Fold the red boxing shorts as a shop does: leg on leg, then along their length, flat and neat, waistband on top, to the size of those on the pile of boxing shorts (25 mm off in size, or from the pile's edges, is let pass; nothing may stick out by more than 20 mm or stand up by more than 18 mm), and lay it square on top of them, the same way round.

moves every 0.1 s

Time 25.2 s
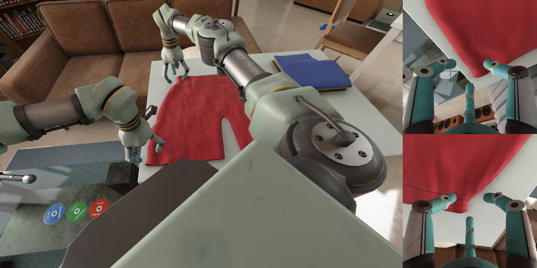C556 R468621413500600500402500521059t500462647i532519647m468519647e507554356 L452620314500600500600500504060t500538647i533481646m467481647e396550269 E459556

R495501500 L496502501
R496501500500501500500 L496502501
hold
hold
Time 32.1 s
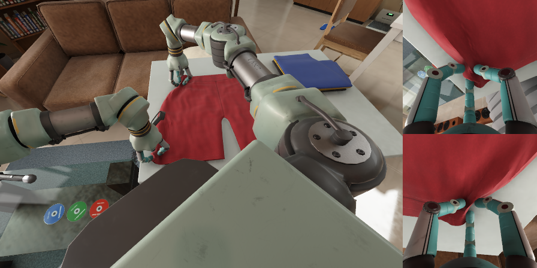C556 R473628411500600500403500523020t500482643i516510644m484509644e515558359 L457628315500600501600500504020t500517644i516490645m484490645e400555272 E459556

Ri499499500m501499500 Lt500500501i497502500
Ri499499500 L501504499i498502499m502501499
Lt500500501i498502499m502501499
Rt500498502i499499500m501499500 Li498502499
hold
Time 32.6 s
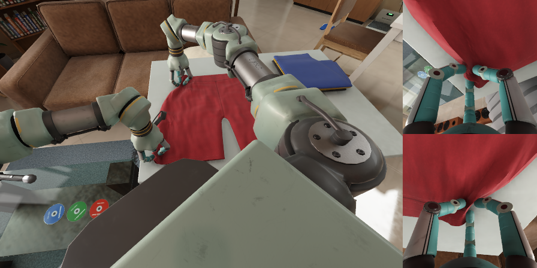C556 R473628411500600500403500523018t500483644i515509644m485509645e516558359 L458628315500600501600500504015t500514644i514492645m486492644e400555272 E459556

hold
Rt500499501i498499500m502499500 Lt500501501i498501500
hold
Ri498499500 Lm501501500
Rt500499501m501498499 Lt500501501i498501499m502501500
hold
Rm501499499 Li497501499
Ri498499500m501499500 Lt500500501
Rt500502500i495497498m504498499 Lt500498499i495503498m504503498
Rt500507498i490494495m510494495 Lt500493497i489506494m510506494
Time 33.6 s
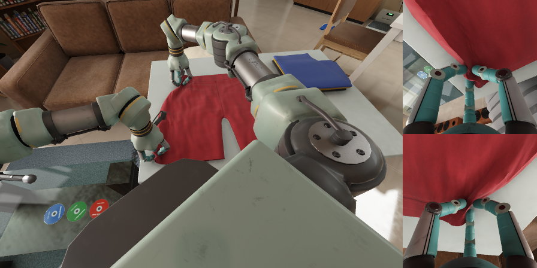C556 R473628411500600500403500523012t500484644i512507644m489507644e516558359 L458628315500600501600500504011t500513644i512493644m488493644e400555272 E459556

R499504501t500510496i486491492m514492492 L498503499t500489495i485509491m514509491
R499503501t500510496i488492493m512492493 Lm512507493
Li488507493
Rt500509496i492494495 Lm511507494
Rm508494495 Li488507493
hold
Rt500510496 Lt500491496m512507493
Ri491494495
Li487507493
Ri491493494m509493494 Lt500490495
hold
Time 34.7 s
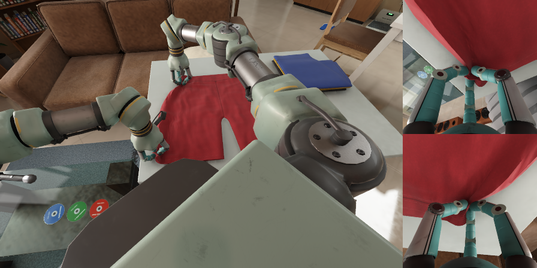C556 R474628411500600500403500523002t500487644i506505642m495505642e516558359 L458628315500600500600500504005t500512644i509495644m491495643e400555272 E459556

hold
Ri490493494 L499502499
R498502501t500511496 L499500499
R499499501500499501500t500511495 L499497500
R499497501i490493493m510492493 L499493500
R499494501500498502500t500511494 L499488500
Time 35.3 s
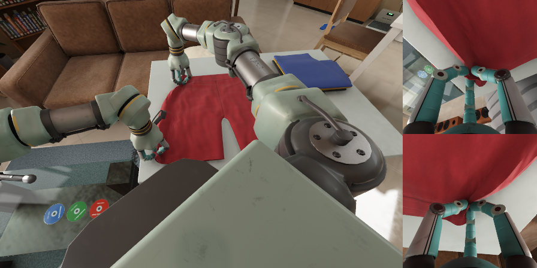C556 R474627411499600500402499522002t500488645i505505643m495505642e517557359 L458626314500600500600500504005t500511644i509495644m491495643e400554272 E459556

R500491500500497502500 L500484500t500489495
R500487500500497502500 L500480500
R501486500500497503500 L502477500500499500500i487508492m513507492
R501484500500496504500 L502474500m513508492
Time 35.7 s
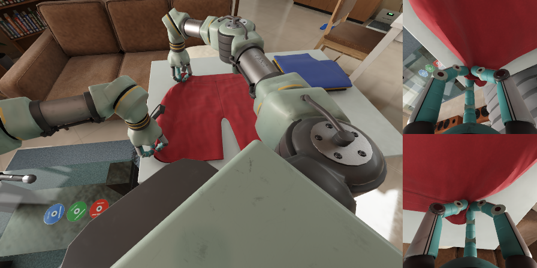C556 R474623411497600500402497519002t500488645i505505643m495505642e519555359 L459619314500600500600500504005t500511645i509495644m491495644e400550272 E459556

R502484500500496505500m511492493 L504472501i486508491
R503484500500496506500 L505471501
R504485500500496506500 L506472501500499500500t500489494e516479509
R504485500499496506500i489492493 L507472501e515481508
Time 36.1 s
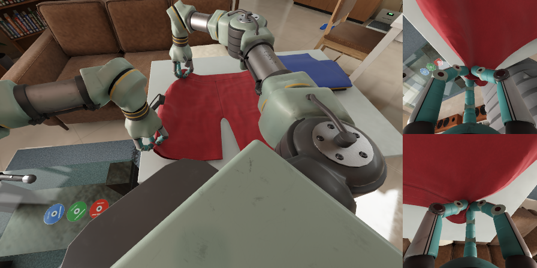C556 R475617411490600500402490514002t500488645i505505643m495505643e526552360 L461609315500600501600500505005t500511645i509495644m491495644e401543272 E459556

R504485500499496507500 L508472500
R505486500499497507500t500512494 L509472501
R506486501500497507500 L510472501499499500500
R506487500500497507500i489492492 L512473502
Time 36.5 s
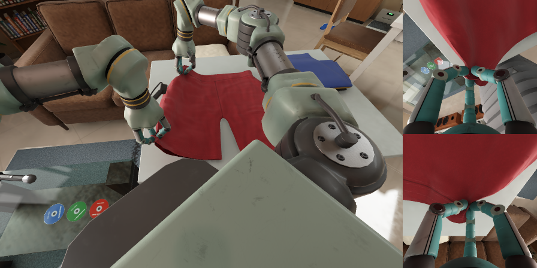C556 R477612411482598498402482511002t500488645i505505643m495505643e532551361 L464600315500600500600500506005t500511645i509495644m491495644e403537273 E459556

R506487501500496508500 L513473501
R507488500500496508500 L513474502
R507488500500496508500 L514474501500499499500
R508488500500497508500 L515475502
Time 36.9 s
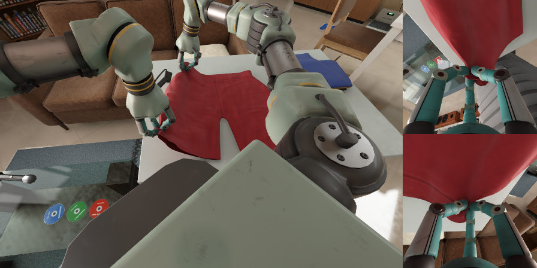C556 R479607411473596498404474506002t500488645i505505643m494505643e538550360 L469591316500600500600500506005t500511645i509495644m491495644e407531274 E459556

R508488501500497508500 L516476502
R508489501500497509500 L517477502500499500500
R508490501500497509500 L518478502
R508491500500497508500m512491492 L518479502
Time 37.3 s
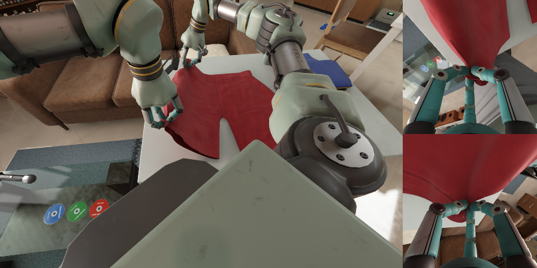C556 R482603411464593497407464503002t500488645i505505643m494505643e545550360 L475583316500600500600500507005t500511645i509495644m491495644e413525276 E459556

R507491500500497508500 L518481502500499500500
R506493500501498507500 L516483501
R506494500501498506500 L515486501
R505496500500498505500 L511489501
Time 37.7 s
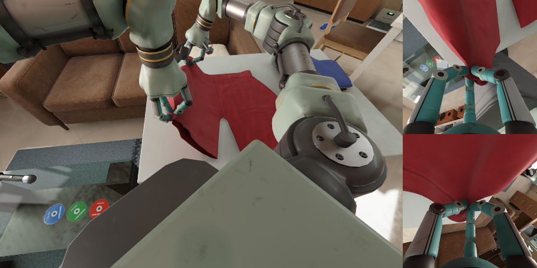C556 R484601412457590496410457501002t500488645i505505643m494505644e550550359 L481577317500600500600500508005t500511645i509495644m491495644e418521277 E459556

R504497500500499504500 L509492501
R501498500500499503500 L506494501
R500499500
L501499500
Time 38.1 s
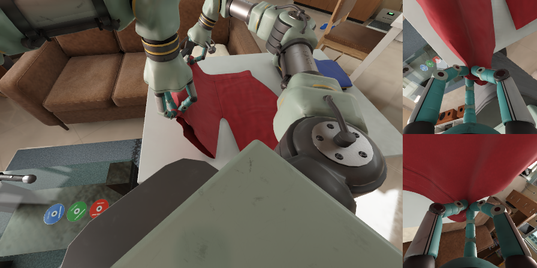C556 R485599412454589496411454500002t500488645i505505643m494505644e552551359 L483575317500600500600500508005t500511645i509495644m491495644e421519278 E459556

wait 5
R499501499 L499501499
hold
hold
L498500499
hold
hold
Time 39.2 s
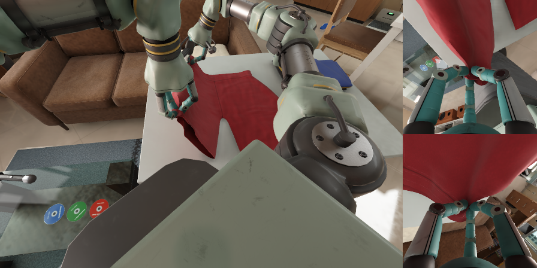C556 R486599411454589496411454500002t500488645i505505643m494505644e553551359 L484574317500600500600500508005t500511645i509495644m491495644e421519278 E459556

B498497500
B493490500
B485479500
R502501500 B477468500
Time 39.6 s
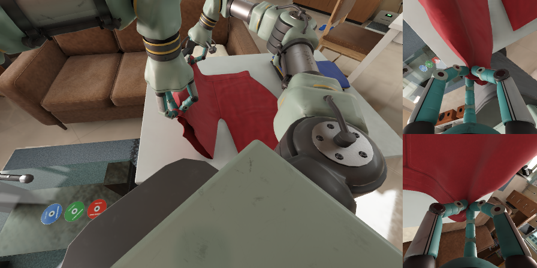C556 R487599412454589496411454499002t500488645i505505643m494505644e555551359 L485574317501600500600499508005t500511645i509495644m491495644e424519278 E459556

R504501500500500501500 B471459500
B466452500
B463448500
B463447501
